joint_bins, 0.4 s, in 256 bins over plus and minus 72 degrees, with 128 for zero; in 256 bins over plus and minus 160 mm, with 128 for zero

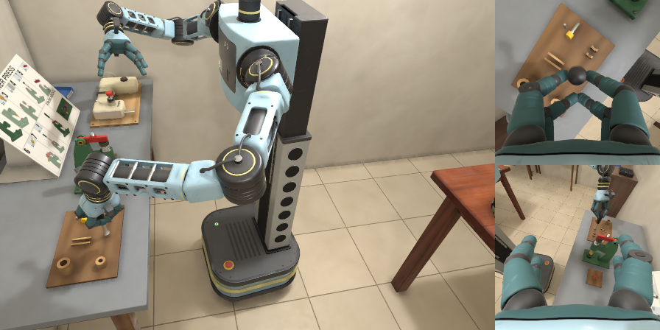R joints 34 57 -20 110 122 -80 25, 421 -141 1103, -7 89 -46, 98 16 15, 112, tips 19 -66 131, 19 66 131, -19 66 131, -19 -66 131. L joints 60 63 -70 93 -91 65 -125, 526 274 894, 19 -33 -93, -87 -49 0, 20, tips 18 17 130, 19 -19 131, -19 -5 126, -19 6 126. Torso joints 716. Base. Camera 352 908 1574, -25 -71 -66, -95 30 4

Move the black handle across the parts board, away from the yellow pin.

128 128 128 128 128 128 128 255 128 128 128 128 128 128 128 128 128 128 128 128 128 128 128 128 128 128 128 75 128 145 133 128 105 136 128 110 135 128 146 135 128 128 128 128
